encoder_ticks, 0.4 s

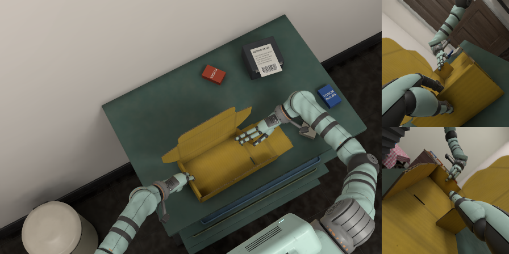R joints 22 46 -12 75 132 -89 -59, 459 -296 794, 8 34 -94, 19 92 35, 26, tips 46 87 62, 22 123 79, 3 129 86. L joints 60 43 -74 91 119 -29 -48, 459 -3 827, 5 -35 -93, -10 93 -36, 0, tips 12 -43 103, 21 -58 105, 5 -40 55. Torso joints 248. Base. Camera 37 166 2469, 33 -16 -93, -56 -82 -5
2298,2575,1914,2906,3545,1039,1372,26,46,87,62,22,123,79,3,129,86,2735,2537,1210,3087,3401,1713,1505,0,12,-43,103,21,-58,105,5,-40,55,248,0,0,2048

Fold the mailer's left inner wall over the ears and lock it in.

2303,2574,1910,2901,3541,1038,1375,26,46,87,62,22,123,79,4,129,83,2724,2521,1210,3060,3412,1697,1490,0,18,-74,83,17,-32,94,5,-38,53,246,0,0,2048
